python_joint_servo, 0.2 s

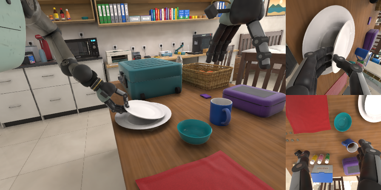R joints 115 -2 -126 61 -70 40 62, 639 -30 287, 0 0 -100, 0 100 0, 126, tips 0 -75 145, 23 74 147, 0 74 147, -23 74 147. L joints -3 83 -63 139 25 -44 -121, 374 282 74, 67 -12 -74, 72 -13 68, 0, tips 0 5 143, 23 -8 146, 0 -10 144, -23 -8 145. Torso joints 738. Camera 291 -343 355, 25 90 -35, 95 -29 -8
right.servo_j([2.015, -0.035, -2.202, 1.057, -1.219, 0.695, 1.074])
right.gripper.move(0.126)
right.move_thumb(0.000, -0.075, 0.145)
right.move_index(0.023, 0.074, 0.147)
right.move_middle(0.000, 0.074, 0.147)
right.move_ring(-0.023, 0.074, 0.147)
left.servo_j([-0.054, 1.450, -1.099, 2.427, 0.442, -0.766, -2.114])
left.gripper.move(0.000)
left.move_thumb(0.000, 0.005, 0.143)
left.move_index(0.023, -0.008, 0.146)
left.move_middle(0.000, -0.010, 0.144)
left.move_ring(-0.023, -0.008, 0.145)
torso.move(0.738)

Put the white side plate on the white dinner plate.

left.servo_j([0.072, 1.460, -1.020, 2.422, -0.031, -0.839, -1.755])
left.move_thumb(0.000, -0.017, 0.128)
left.move_index(0.023, 0.007, 0.138)
left.move_middle(0.000, -0.003, 0.142)
left.move_ring(-0.023, 0.006, 0.138)
